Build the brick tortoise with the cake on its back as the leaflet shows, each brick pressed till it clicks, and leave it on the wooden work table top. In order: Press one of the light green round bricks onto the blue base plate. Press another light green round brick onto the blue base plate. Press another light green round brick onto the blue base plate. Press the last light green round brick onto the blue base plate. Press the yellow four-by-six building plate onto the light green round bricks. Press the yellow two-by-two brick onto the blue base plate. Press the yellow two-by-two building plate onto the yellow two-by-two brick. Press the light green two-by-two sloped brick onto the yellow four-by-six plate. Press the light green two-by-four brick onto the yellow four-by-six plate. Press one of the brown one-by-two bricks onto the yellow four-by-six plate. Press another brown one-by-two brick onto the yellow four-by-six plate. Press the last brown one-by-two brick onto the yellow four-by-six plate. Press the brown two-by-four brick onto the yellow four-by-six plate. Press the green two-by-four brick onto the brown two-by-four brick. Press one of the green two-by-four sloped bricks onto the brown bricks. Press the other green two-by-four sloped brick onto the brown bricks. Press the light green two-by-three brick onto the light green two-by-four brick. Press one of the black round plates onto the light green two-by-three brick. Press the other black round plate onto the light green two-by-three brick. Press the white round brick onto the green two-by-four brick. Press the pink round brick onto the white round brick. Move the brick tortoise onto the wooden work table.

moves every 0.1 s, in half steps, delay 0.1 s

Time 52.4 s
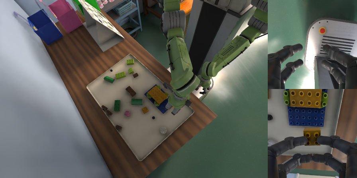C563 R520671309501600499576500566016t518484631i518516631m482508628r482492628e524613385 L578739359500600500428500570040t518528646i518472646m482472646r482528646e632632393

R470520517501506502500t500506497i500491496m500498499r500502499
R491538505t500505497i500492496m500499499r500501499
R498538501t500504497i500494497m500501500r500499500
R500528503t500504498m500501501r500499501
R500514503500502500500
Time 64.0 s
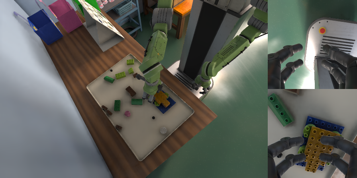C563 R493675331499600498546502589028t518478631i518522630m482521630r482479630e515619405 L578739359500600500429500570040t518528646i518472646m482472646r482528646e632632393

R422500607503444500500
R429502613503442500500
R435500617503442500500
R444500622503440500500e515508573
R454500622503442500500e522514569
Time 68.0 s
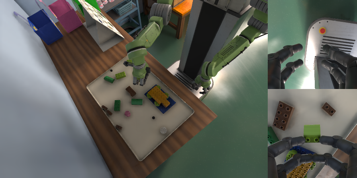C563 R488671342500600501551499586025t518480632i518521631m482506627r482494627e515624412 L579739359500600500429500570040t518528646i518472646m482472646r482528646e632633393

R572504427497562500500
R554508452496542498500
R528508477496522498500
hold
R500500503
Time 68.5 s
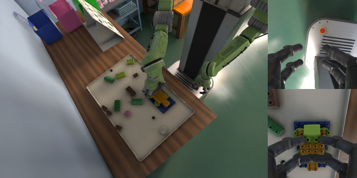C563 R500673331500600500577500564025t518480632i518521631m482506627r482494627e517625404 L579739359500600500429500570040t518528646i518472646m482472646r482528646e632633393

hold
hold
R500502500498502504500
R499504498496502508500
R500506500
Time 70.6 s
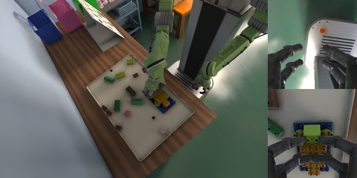C563 R500676330496600498578504563025t518480631i518521630m482506627r482494627e518628405 L579739359500600500428500570040t518528646i518472646m482472646r482528646e632633393

R500492503t500499500i500501500m500501500r500499500
R498486501t500498500i500502500m500502500r500498500
R500476500t500497499i500503500m500503500r500497500
R497470503500498500500t500499499m500507501r500493501
R479480509500488500500i500503500m500511502r500489502
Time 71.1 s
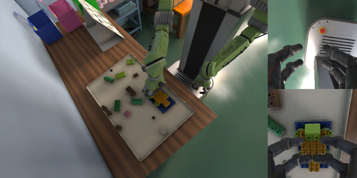C563 R500672331496600498577504563030t518477631i518523631m482510628r482490628e518626405 L579739359500600500428500570040t518528646i518472646m482472646r482528646e632633393

R454490519502476499500t500502500i500501500m500510502r500490502
R422498534502458499500i500498500m500507502r500493502
R400500547503444500500i500496500
R391500559503438500500m500502501r500498501
R391500565503436500500i500498500
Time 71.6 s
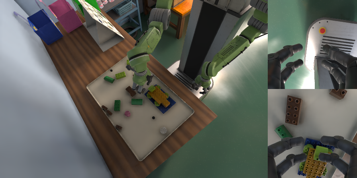C563 R476671342498600499542502591026t518479631i518521631m482520630r482480630e511623410 L579739359500600500428500570040t518528646i518472646m482472646r482528646e632633393

R396500571502434499500
R402500576502434499500
R407504582503434500500
R414510585503436500500
R434518571503448500500
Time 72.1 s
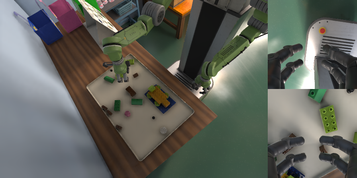C563 R452672362501600499485501599026t518479631i518521631m482520630r482480630e504620417 L579739359500600500428500570040t518528646i518472646m482472646r482528646e632633393

R456520551501464502500
R479514528501482502500
hold
hold
hold
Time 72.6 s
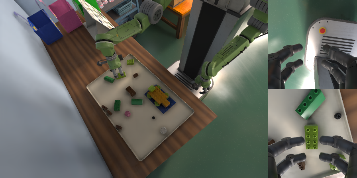C563 R447675367500600500473500596026t518479631i518521631m482520630r482480630e503620419 L579739359500600500428500570040t518528646i518472646m482472646r482528646e632633393

hold
R500518500
R502536499
R503540500
R503532500498498501500
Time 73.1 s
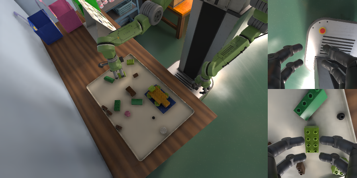C563 R448680367500600500473500596026t518479631i518521631m482520630r482480630e503623419 L578739359500600500428500570040t518528646i518472646m482472646r482528646e632633393

R501520502
R500512500t501503500i500497500m500498500r500502500
Rt501505500i500495500m500495500r500505500
Ri500499500m500498500
R501502502t500504500m500501500r500499500
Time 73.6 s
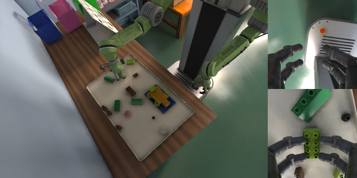C563 R448683366500600500472500596022t519482631i518519631m482520631r482481631e503624420 L579739359500600500428500570040t518528646i518472646m482472646r482528646e632633393

Rt500501498i500495497m500496498r500503498
Rt500501498i500492496m500493497r500505497
R500502503t500501498
R501494502r500506498
R501484502t500503499i500492497
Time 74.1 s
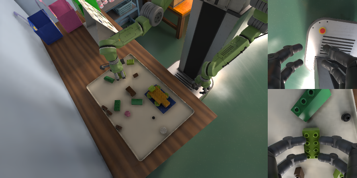C563 R448683367500600500472500596022t519482630i518519631m482517629r482481630e503624420 L579739359500600500428500570040t518528646i518472646m482472646r482528646e632633393

R500468500t500504498m500495498r500507497
R503456497500502500500t500505498i500491496r500508497
R513442482500512500500i500490495m500494497r500509496e498470488 Le499500498
R530436458502522499500
R552446427502536499500t500506496i500488494m500492496r500510495
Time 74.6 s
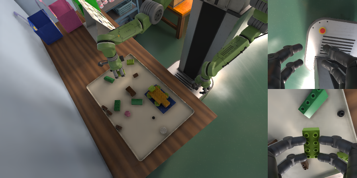C563 R450671362500600500480500598021t519482630i518519631m482517629r482481630e503618418 L578739359500600500428500570040t518528646i518472646m482472646r482528646e632632393

R571464407500548500500
R585482401500554500500
R593492405499556498500
R601498411499554498500
R604498419499554498500
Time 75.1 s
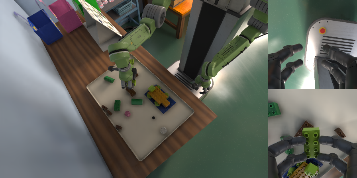C563 R473666338500600501527499596021t519482630i518519631m482517630r482481630e507618405 L579739359500600500429500570040t518528646i518472646m482472646r482528646e632632393

R609498425497552500500
R614498431497552500500
R618500439499552498500
R617502447499550498500
R595512462499540498500
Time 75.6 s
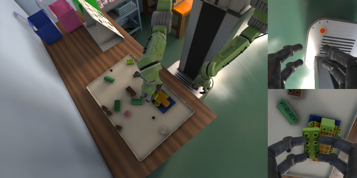C563 R503666320500600501568500573021t519482630i518519631m482517629r482481630e517620394 L579739359500600500428500570040t518528646i518472646m482472646r482528646e632632393

R566524477499526498500
R534530491499514498500
R510526500
R500514503
hold
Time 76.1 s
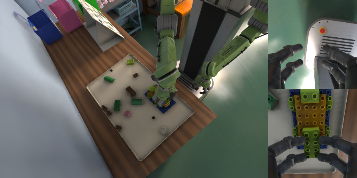C563 R512672317500600501577500564021t519482630i518519631m482517629r482481630e520623392 L579739359500600500429500570040t518528646i518472646m482472646r482528646e632632393

hold
hold
R498502501496502498500
R500506500493504498500
R501508502
R500506500
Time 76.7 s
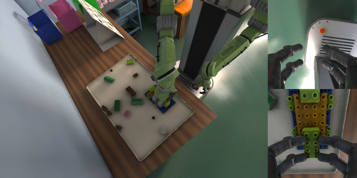C563 R512673317501600498578501563021t519482630i518519631m482517629r482481630e520624394 L579739359500600500428500570040t518528646i518472646m482472646r482528646e632632393

R501504502
R501502504
R498502504
hold
R498502501
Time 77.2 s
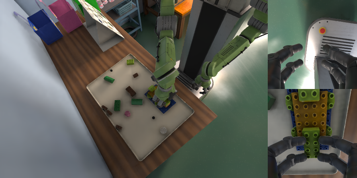C563 R512674317501600497578501563021t519482630i518519631m482517629r482481630e520625394 L579739359500600500428500570040t518528646i518472646m482472646r482528646e632632393

R500504500
R500508500
R500514503t500505498
R499520506
R501526507
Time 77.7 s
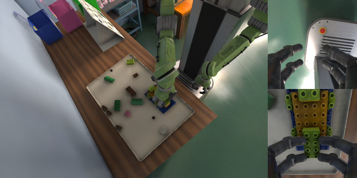C563 R512675316501600497578501562021t519482629i518519630m482517629r482481630e520625394 L579739359500600500429500570040t518528646i518472646m482472646r482528646e632632393

R501534507
R500540510
hold
R500534510
hold
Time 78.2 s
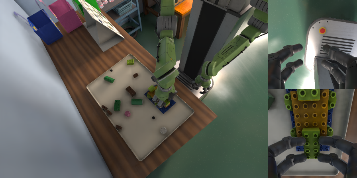C563 R512676316500600495578503562022t519481628i518519629m482517628r482481629e520626394 L579739359500600500428500570040t518528646i518472646m482472646r482528646e632632393

hold
R499516506t500503500i500494498m500496499r500506499
R500498503t500500501i500499500m500499500r500501500
R500492503t500499500i500501500m500501500r500501500
R500486503i500500499m500500499r500500499
R500476503t500500499r500500499
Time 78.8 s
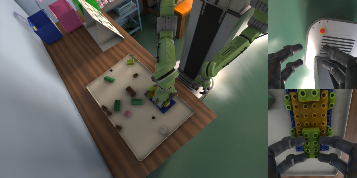C563 R512675317501600497578501563023t519481629i518519630m482517628r482481629e520625394 L579739358500600500428500570040t518528646i518472646m482472646r482528646e632633393

R498470504t500499500i500501500m500502500r500498500
R483478514t500499501i500502501m500503502r500498502
R463492527500502500500t500498502m500504502
R439500549502506499500m500503502
R422500565503508500500
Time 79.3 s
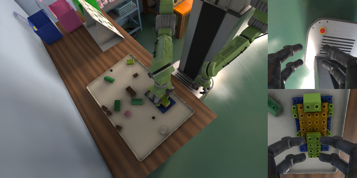C563 R505671322501600497579501561026t519479630i518521630m482520630r482479630e517625398 L579739359500600500429500570040t518528646i518472646m482472646r482528646e632632393

R415500576503510500500m500501501r500499500
R417500582501510502500
R424500587501508502500
R429500590503508500500
R434506594504510502500
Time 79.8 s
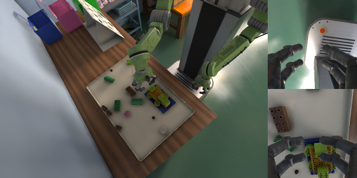C563 R482671346501600498584500554026t519479630i518521630m482521630r482478630e513628413 L579739359500600500428500570040t518528646i518472646m482472646r482528646e632632393

R441512593504510502500
R456520579504508502500
R471522557
R487516531503502500500
hold
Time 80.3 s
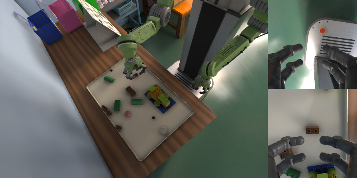C563 R474675361500600499587500549026t519479630i518521630m482521630r482478630e514630423 L579739359500600500428500570040t518528646i518472646m482472646r482528646e632632393

R500502500
hold
R500504500e500496500
R502520499e503502503
R503536497500502500500
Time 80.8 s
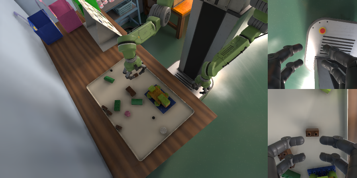C563 R474678360500600500587500549026t519479630i518521630m482521630r482478630e514630423 L579739359500600500428500570040t518528646i518472646m482472646r482528646e632632393

R503540497
R502530499
R500522500
R500512500t500503500i500498500m500497500r500502500
Rt500505500i500495500m500495500r500505500
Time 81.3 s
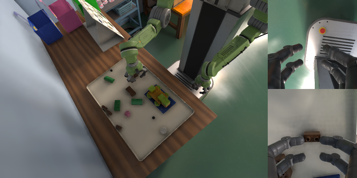C563 R474684360500600500588500548026t519479630i518521630m482521630r482478630e514633424 L579739359500600500429500570040t518528646i518472646m482472646r482528646e632632393

R501502502t500501500i500500501
Rm500495500r500505500
Rt500500499m500495500r500505500
Rm500495500r500505500
Rm500495500r500505500
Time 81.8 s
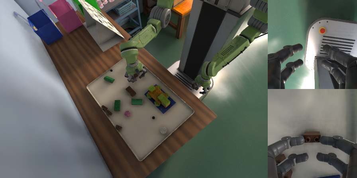C563 R474684360500600500587500548026t519479630i518521631m482514631r482486630e514633424 L579739359500600500428500570040t518528646i518472646m482472646r482528646e632632393

Rt500501500i500499500m500499500r500501500
Rt500504499i500495498m500497498r500503498
Ri500494498m500497498r500503498
R500500503t500505499i500493498m500496498r500504498
R500494503
R501484502t500505498
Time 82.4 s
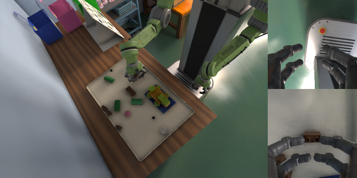C563 R474684360500600500587500548025t519479631i518521631m482509629r482491628e515633424 L579739359500600500428500570040t518528646i518472646m482472646r482528646e632632393

R500470500i500492497
R500456500t500506497i500491496m500498499r500502499
R500442500
R500436500501502502500t500507496i500489495m500497498r500503498
R504446489501514502500
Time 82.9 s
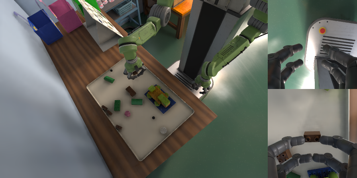C563 R474673360500600500588500548025t519480631i518521631m482507628r482492628e514628423 L579739359500600500428500570040t518528646i518472646m482472646r482528646e632632393

R507464474500530500500t500508496i500488494m500496498r500504498
R512480454499550498500
R518494439500566497500
R521498434502576499500e490496449
R526500433500578500500e495494453
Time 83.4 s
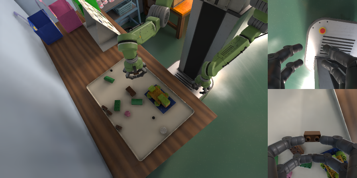C563 R477667349500600500600500509025t519480631i518521631m482506627r482493627e511626413 L579739359500600500428500570040t518528646i518472646m482472646r482528646e632632393

R530500432498576501500e497502451 Le501502502
R533498432498576501500
R534496434497578500500
R538498439497574500500
R531498452497560500500
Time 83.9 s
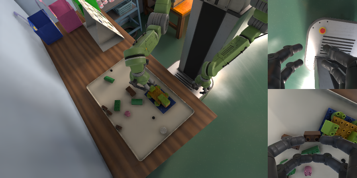C563 R487666330500600501578501437025t519480631i518521631m482506627r482493627e511626399 L579739359500600500429500570040t518528646i518472646m482472646r482528646e632633393

R522502467497542500500
R512514483497522500500
R505524496
R500528503
R500524503
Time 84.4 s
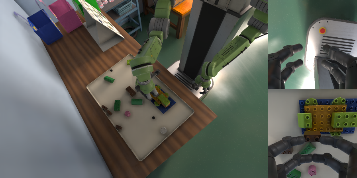C563 R490670325500600500564500423025t519480631i518521631m482506627r482493627e511629396 L579739359500600500429500570040t518528646i518472646m482472646r482528646e632633393

R500514503
hold
hold
hold
hold
R503500503495498507500
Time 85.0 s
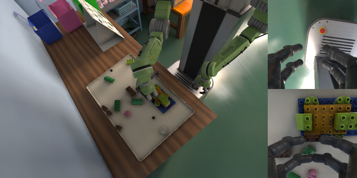C563 R490673325500600500564500423025t519480631i518521631m482506627r482493627e512630396 L579739359500600500428500570040t518528646i518472646m482472646r482528646e632633393

R504502505492498512500
R505506506
R504508505498500504500
hold
R501504502
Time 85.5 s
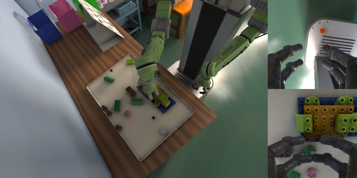C563 R490674325494600496565501424025t519480631i518521631m482506627r482493627e514632399 L579739359500600500428500570040t518528646i518472646m482472646r482528646e632633393

hold
R501502504
R500504503
R498504501
R498508501
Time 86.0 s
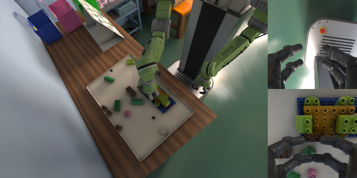C563 R490675325494600496565501424025t519480631i518521631m482506627r482493627e514632399 L579739359500600500428500570040t518528646i518472646m482472646r482528646e632633393

R500512503
R500516503
R501518504
hold
R501516504500500500500
